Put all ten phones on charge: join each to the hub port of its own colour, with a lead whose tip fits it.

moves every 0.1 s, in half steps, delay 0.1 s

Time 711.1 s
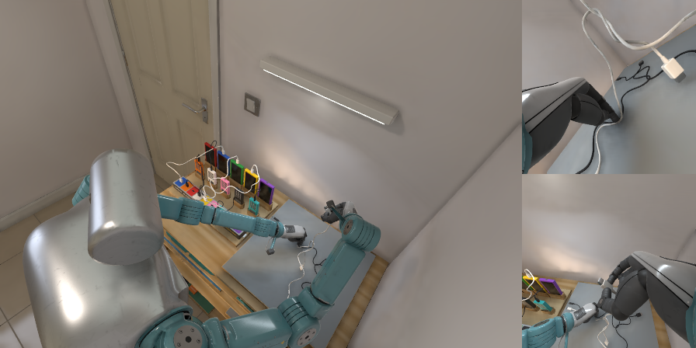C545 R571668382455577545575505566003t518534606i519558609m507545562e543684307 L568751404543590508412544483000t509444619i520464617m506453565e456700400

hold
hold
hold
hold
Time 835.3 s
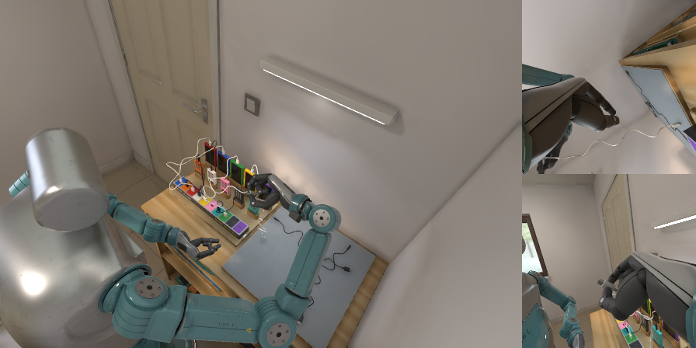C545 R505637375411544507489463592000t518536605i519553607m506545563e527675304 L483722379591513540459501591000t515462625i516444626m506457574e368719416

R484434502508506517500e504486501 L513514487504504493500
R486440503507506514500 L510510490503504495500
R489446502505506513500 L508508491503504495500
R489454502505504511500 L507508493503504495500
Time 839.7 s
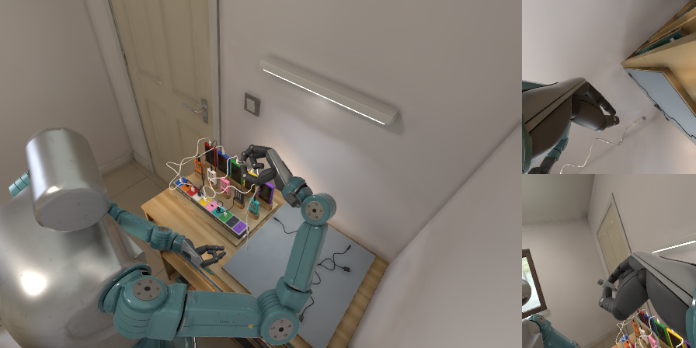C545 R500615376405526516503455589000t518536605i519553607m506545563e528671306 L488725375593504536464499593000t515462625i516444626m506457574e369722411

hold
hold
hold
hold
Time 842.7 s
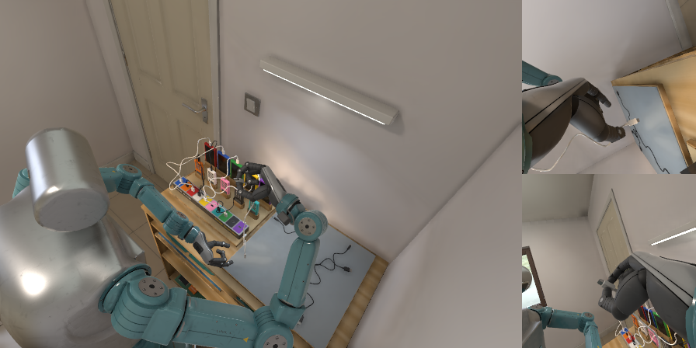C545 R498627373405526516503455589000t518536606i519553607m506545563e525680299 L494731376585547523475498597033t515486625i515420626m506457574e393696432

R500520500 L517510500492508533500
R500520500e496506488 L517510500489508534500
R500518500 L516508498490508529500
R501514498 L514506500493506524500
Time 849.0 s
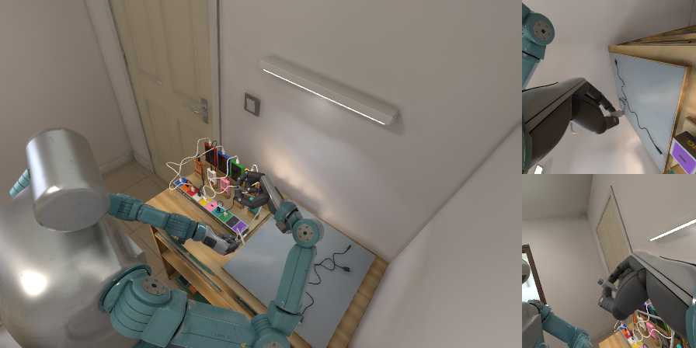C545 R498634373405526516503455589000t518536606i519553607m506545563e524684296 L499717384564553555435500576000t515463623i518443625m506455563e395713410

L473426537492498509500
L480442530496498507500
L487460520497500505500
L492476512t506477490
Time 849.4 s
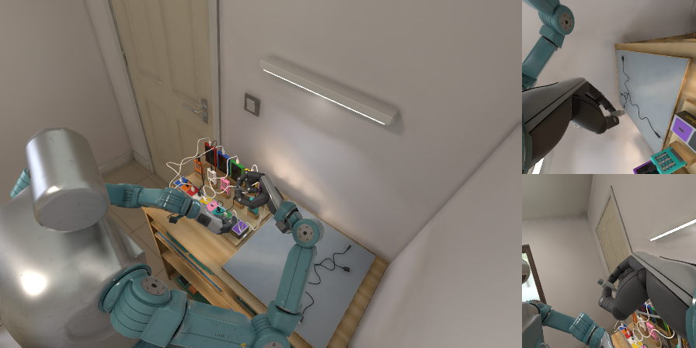C545 R498634373405526516503455589000t518536606i519553607m506545563e524684296 L493702392560560553434500575000t515463623i518443625m506455563e397707418

hold
hold
hold
hold
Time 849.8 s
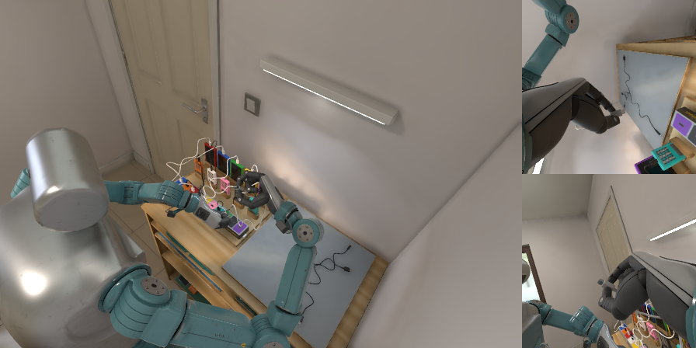C545 R498634373405526516503455589000t518536606i519553607m506545563e524684296 L491699394559562552434500575000t517463624i518443625m506455563e398705420

R503502499499500497500 L500498500503500499500
R506506499499500494500 L500494500504502501500
R509514497498498489500 L498488499507506500500
R514520497497498483500 L498482499508508498500
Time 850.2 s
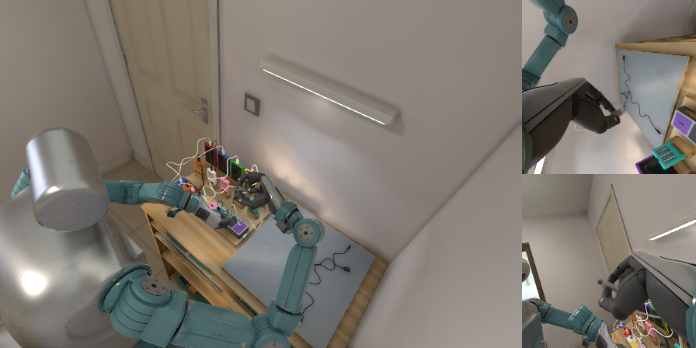C545 R498635373405528516502455589000t518536606i519553607m506545563e524683296 L491698394560561552435499576000t517463624i518443625m506455563e398705420

R519524496496496478500 L498478496512510496500
R523530494496496473500 L496472495517512497500
R524536492495496468500 L495468497519516496500
R526540494493494464500 L495466497521518497500
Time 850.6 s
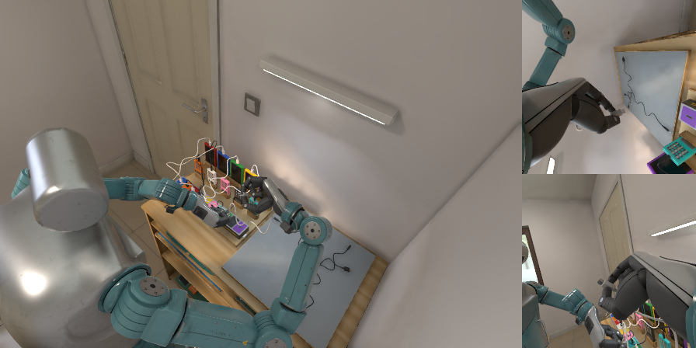C545 R502641371410543513493458590000t518536606i519553607m506545563e525680297 L491693393565555553440493580000t517463624i518443625m506455563e399701423

R529542493494494462500 L495464497521518497500
R529542493494494462500 L495462497521516497500
R530542491494494462500 L495464497522516496500
R529542493493494464500 L495464497522518496500
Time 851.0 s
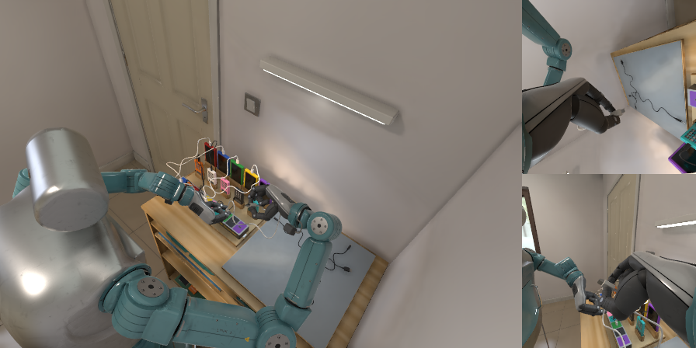C545 R509650370425565507479465591000t518536606i519553607m506545563e527676298 L490685392572545552451481585000t517463624i518443625m506455563e401695428

R527542492493494464500 L495464497521518497500
R527542492494494462500 L495464497521516497500
R527542492494496462500 L495464497522516496500
R527542492494496462500 L497464498522518496500
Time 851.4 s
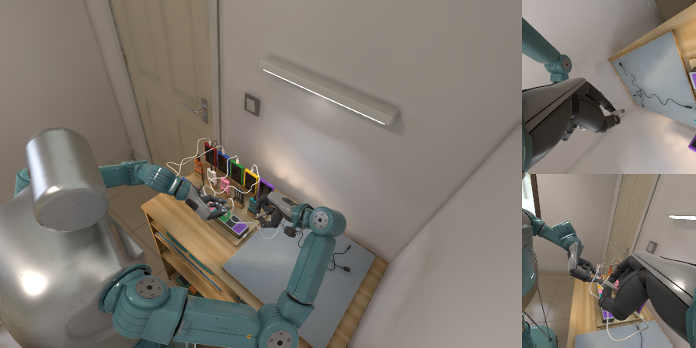C545 R516660368445583501467477591000t518536606i519553607m506545563e528673299 L489677391580535549461468586000t517463624i518443625m506455563e402688432

R524544492494494462500 L497464498521518497500
R523544494495494465500 L499464497524518497500
R518546495498494467500 L504464498524518497500
R511544498502494468500 L508464498524520497500
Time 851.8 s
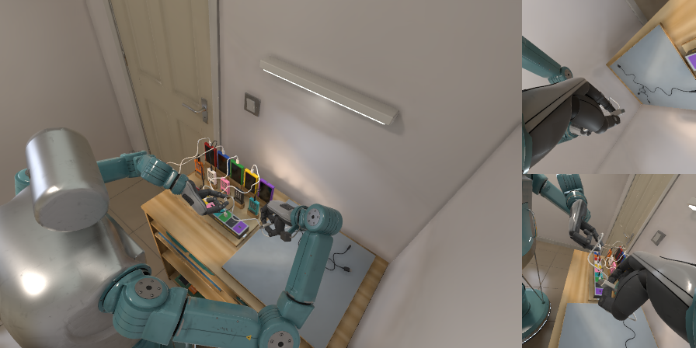C545 R522670366469595496459491591000t518536606i519553607m506545563e528672297 L489669390587525543471454584000t517463624i518443625m506455563e403680435

R504544501505494467500 L511466498527522496500
R498544503509496470500 L516468498528522495500
R491546506511496473500 L519468496528522495500
R487546508514494476500 L523468499529524496500
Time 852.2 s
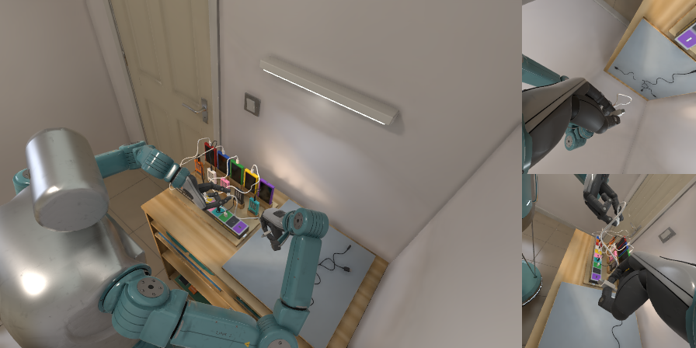C545 R524680366492600498454498589000t518536606i519553607m506545563e527674292 L492661390593515533482439578000t517463624i518443625m506455563e404671438

R484546509515494474500e488510458 L524468497531524494500
R482546509517494475500e486506457 L523468499531524494500
R480546508516494477500 L523468499529524496500e509468497
R482546509516494477500 L524468500529524496500
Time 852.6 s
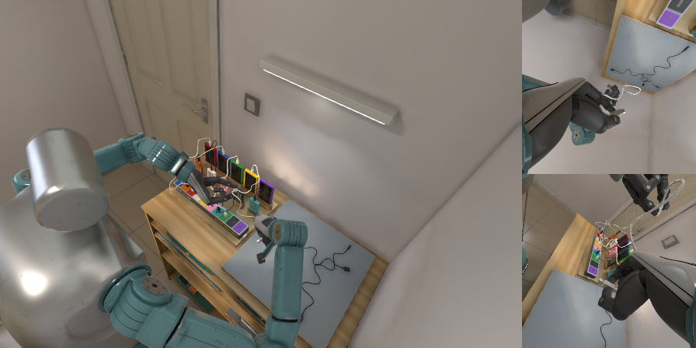C545 R522690369511599509450498587000t518536606i519553607m506545563e524676283 L497654389598505518492424564000t517463624i518443625m506455563e406663438

R482546509517494475500 L526468498529524496500
R482546509517494475500 L526466498531524494500
R483546508516494477500 L523466499531524494500
R484548509516494477500 L524468500531522494500
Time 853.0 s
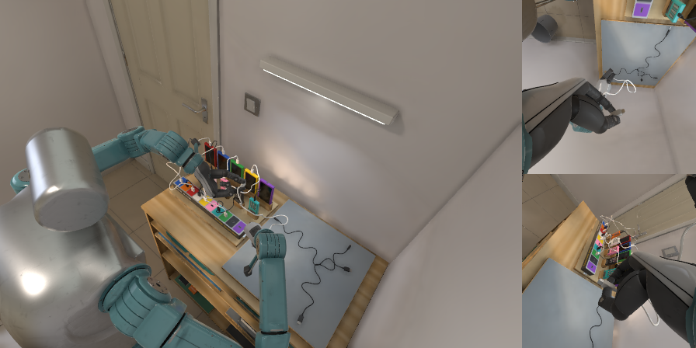C545 R519700371528594521446497584000t518536606i519553607m506545563e520678275 L502647388600500501500412547000t517463624i518443625m506455563e408655437

R483548510515492474500 L524468500529522496500
R482546509515492474500 L526466498529524496500
R482548509516494477500 L523468499528522495500
R482548509516494477500 L520472499525520495500
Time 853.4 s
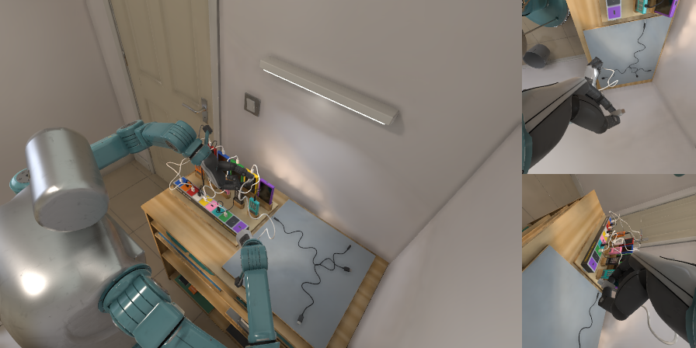C545 R516710373543584533441498581000t518536606i519553607m506545563e517681270 L508639387599499483503403526000t517463624i518443625m506455563e411648435

R484548509517494475500 L517476500521516497500
R486548507518494474500 L513480499517512497500
R486550507521496473500 L510488500511508498500
R487550508521496473500 L507492500507506497500
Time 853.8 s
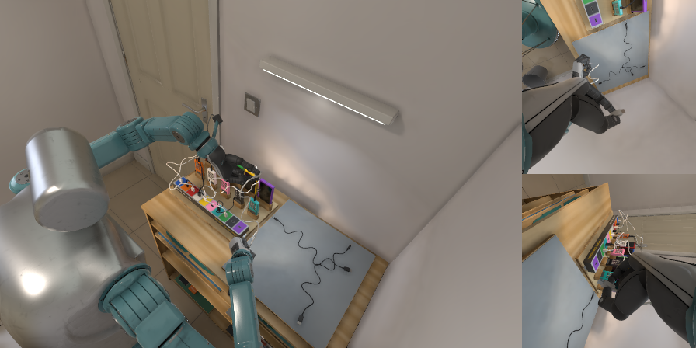C545 R513720376555570545438499578000t518536606i519553607m506545563e510688266 L511634386596500471503401510000t517463624i518443625m506455563e413643432

R488550507522496471500 L503496499
R489550505522498471500
R491546503521498473500
R493542503519498476500
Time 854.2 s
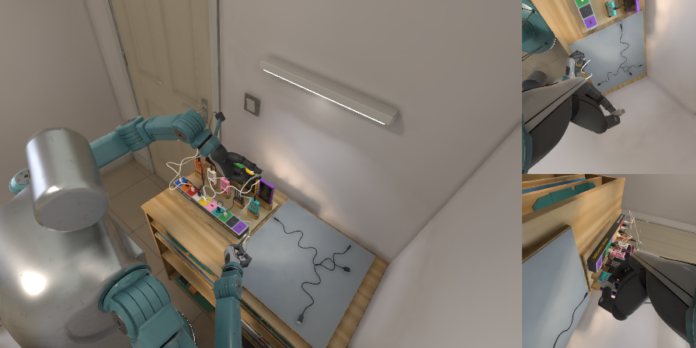C545 R511730378566549556436500577000t518536606i519553607m506545563e497701262 L512633386595500468502400507000t517463624i518443625m506455563e413642431

R496536502516498480500
R496528502513498485500
R496518502510498490500
R496510502504500493500
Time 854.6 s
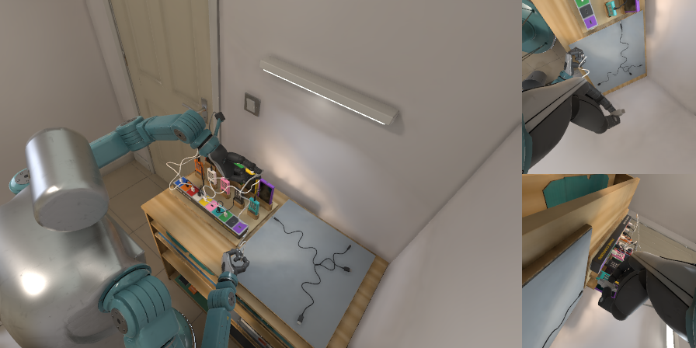C545 R510737378572532562434500575000t518536606i519553607m506545563e485708260 L512633386595500468502400507000t517463624i518443625m506455563e413642431

R500506500
R500502500500500500500
hold
hold
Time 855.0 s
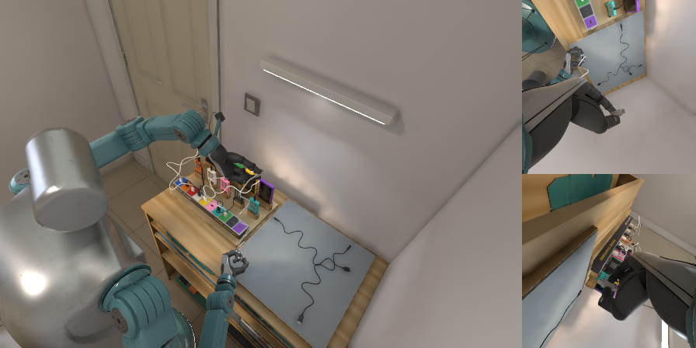C545 R509738379572528563434501575000t518536606i519553607m506545563e482710261 L512633386595500468502400507000t517463624i518443625m506455563e413642431

Rt502510496i502490494
Rt499500500i500499500
Rt500499500i500501500
Rt500499499i500501499
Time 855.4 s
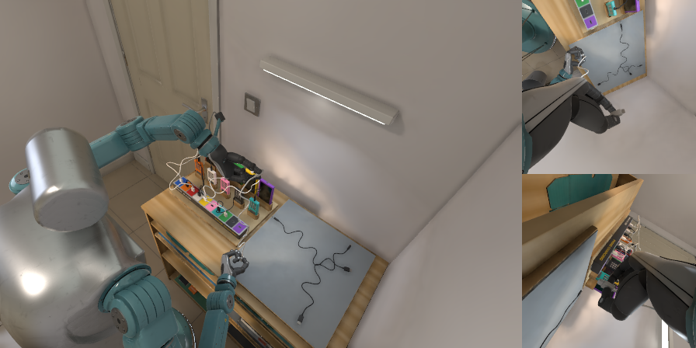C545 R509738379572528563434501575000t518535606i519554609m506545563e482710261 L512633386595500468502400507000t517463624i518443625m506455563e413642431

Rt500498500i500501499
Rt500497500i500502499
Rt500491500i499511499m500499504
Rt499488500i499515499m500500506
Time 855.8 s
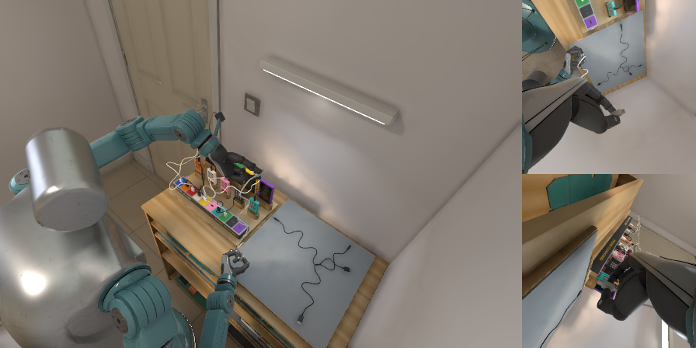C545 R509738379572528563434501575004t518532606i519557608m506545563e482710261 L512633386595500468502400507000t517463624i518443625m506455563e413642431

Rt499493500i499511500m500500506
Rt499499501m500500506
Ri499500501m500499505
hold
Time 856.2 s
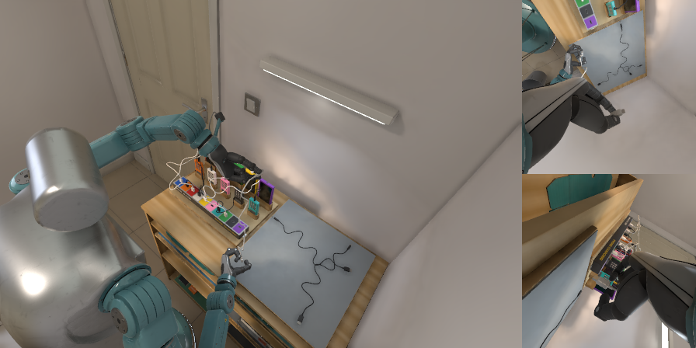C545 R509738379572528563434501575018t517524606i518569607m506544571e482710261 L512633386595500468502400507000t517463624i518443625m506455563e413642431

R497500498m500500502 Lt505478491
R495500494
R487496487501500498500
R479490478504502498500
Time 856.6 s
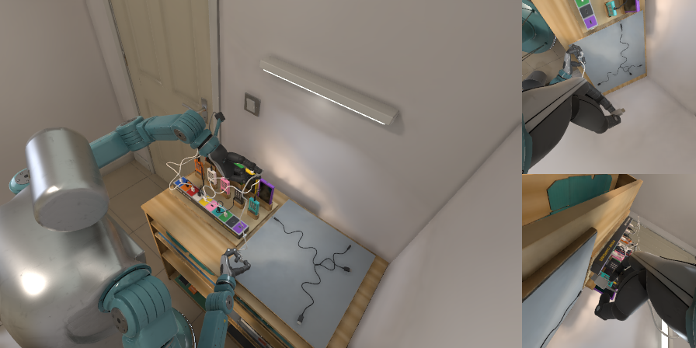C545 R508738378572528563434501575017t517524607i517569608m506544574e481710260 L512633386595500468502400507000t519463624i518443625m506455563e413642431

R472482466507504493500
R469470457512506486500
R468464451515508481500 Lt501477491
R470462451516510480500
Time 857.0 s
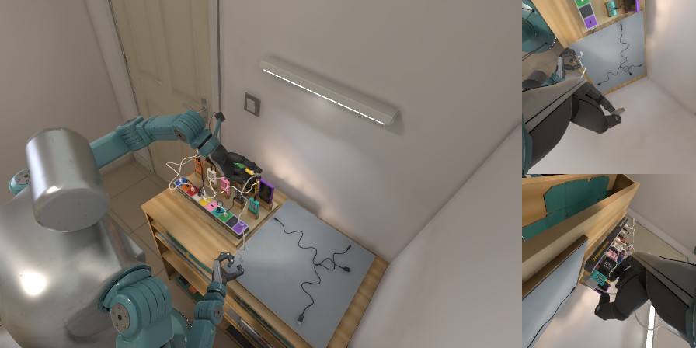C545 R502733370576519562437500577017t517524607i517569608m506544574e470709254 L512633386595499468502400507000t520463624i518443625m506455563e413642431

R475466459515508481500
R483476472512506486500
R491488484507504493500
R497496493
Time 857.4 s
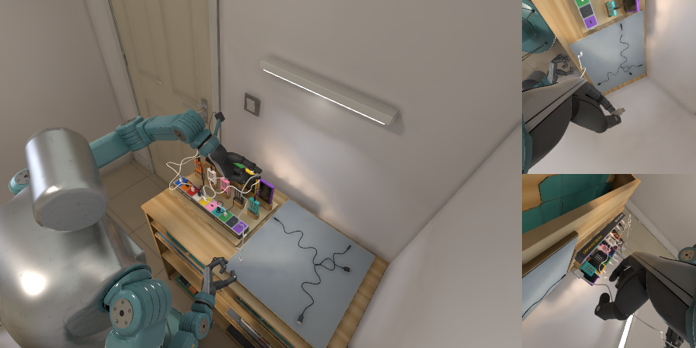C545 R498726362580504559441500581017t517524607i517569608m506544574e452706248 L512633386595499468502400507000t519463624i518443625m506455563e413642431

L500500500502500501500
hold
hold
hold
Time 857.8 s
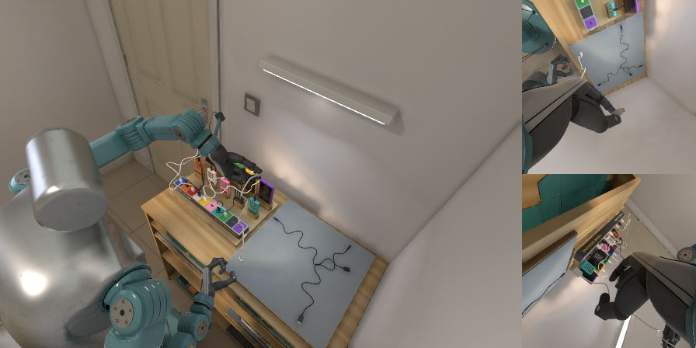C545 R498725362581504559441499581017t517524607i517569608m506544574e449705248 L512633386595500468502400506000t519463624i518443625m506455563e413642431

hold
R499500502
hold
hold
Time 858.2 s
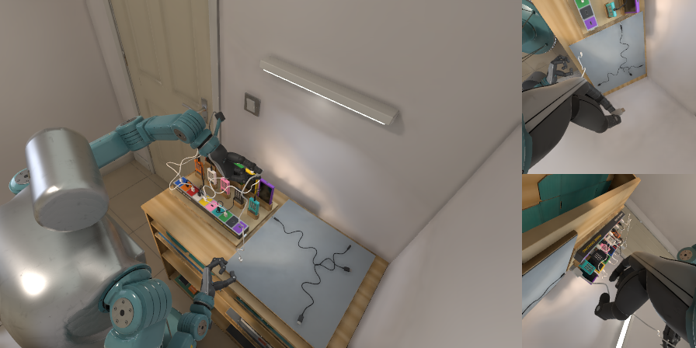C545 R498726362581504559441499581017t517524607i517569608m506544574e449705248 L512633386595500468502400506000t519463624i518443625m506455563e414642431

hold
hold
Rt500499503i499503504 Lt501477490
Rt501491511i498512513
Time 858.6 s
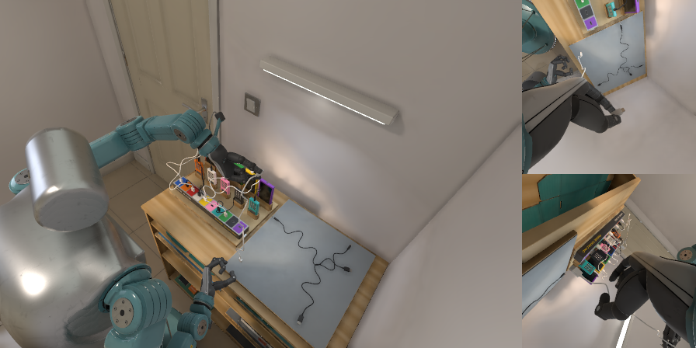C545 R498725362581504559441499581017t517524607i517569608m506544574e449706248 L512633386595500468502400506000t519463624i518443625m506455563e414642431

Rt502477517i498526516
Rt499469513i500528511
Rt500474505i501521502
Rt497486499i501510498
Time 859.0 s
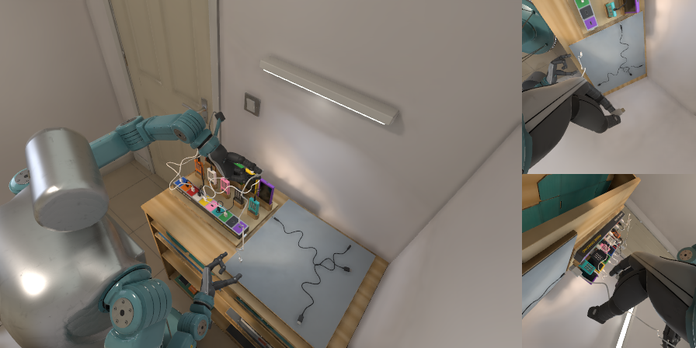C545 R498725362581504559441499581059t517497625i515600625m506544574e449706248 L512633386595500468502400506000t518463624i518443625m506455563e414642431

Rt498494498
hold
hold
hold
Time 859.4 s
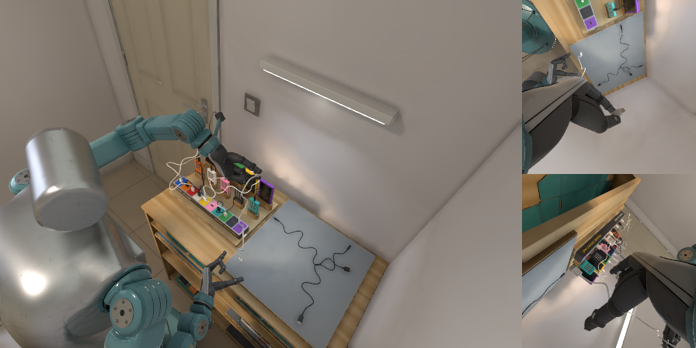C545 R498725362581504559441499581070t515488623i515601625m506544574e449706248 L512633386595500468502400506000t518463624i518443625m506455563e414642431

Lt501478490i503525488
hold
hold
hold
hold
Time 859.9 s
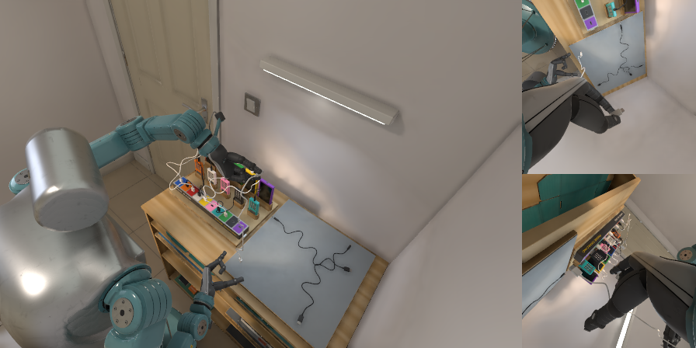C545 R498725362581504559441499581070t515488623i515601625m506544574e449706248 L512633386595500468502400506000t518463624i516443625m507455563e414642431

hold
hold
Lt500478491
hold
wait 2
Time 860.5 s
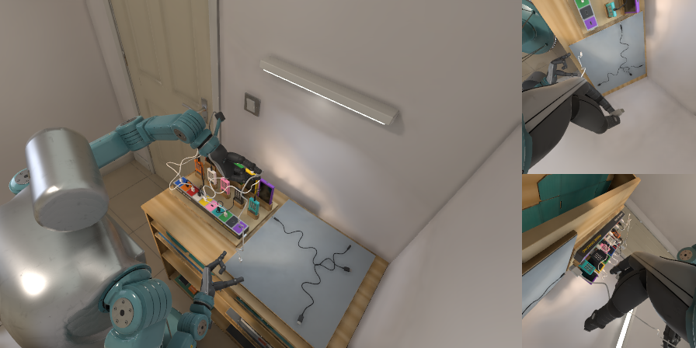C545 R498725362581504559441499581070t515488623i515601625m506544574e449706248 L512633386595500468502400506000t517463624i516443625m507455563e414642431

hold
hold
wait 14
Lt500478491
hold
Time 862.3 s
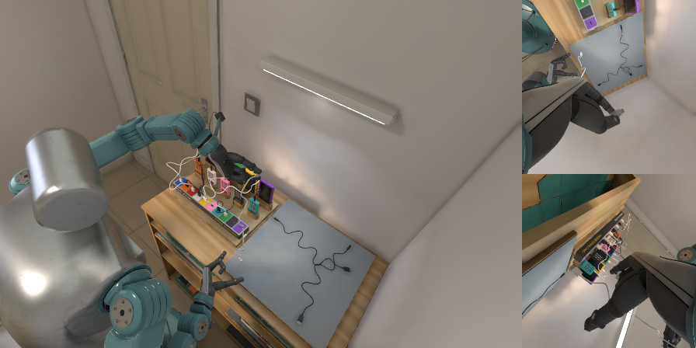C545 R498725362581504559441499581070t515488623i515601625m506544574e449706248 L512633386595500468502400506000t516463624i516443625m507455563e414642431

hold
hold
hold
hold
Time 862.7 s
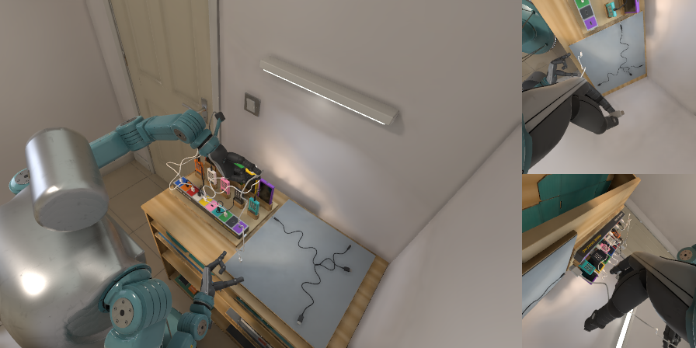C545 R498725362581504559441499581070t515488623i515601625m506544574e449706248 L512633386595500468502400506000t513463623i516443625m507455563e414642431

hold
hold
Lt505478491
hold
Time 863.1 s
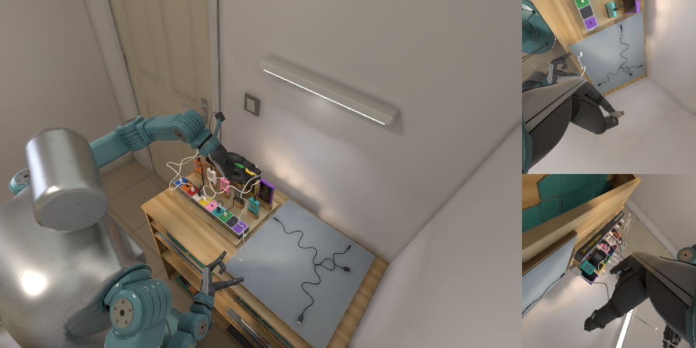C545 R498725362581504559441499581070t515488623i515602625m506544574e449706248 L512633386595500468502400506000t513463623i516443625m507455563e414642431

hold
hold
R502502501498498503500t500509502i500498501 L502504501
R503504502494498505500t500514502i500492501 L505508503
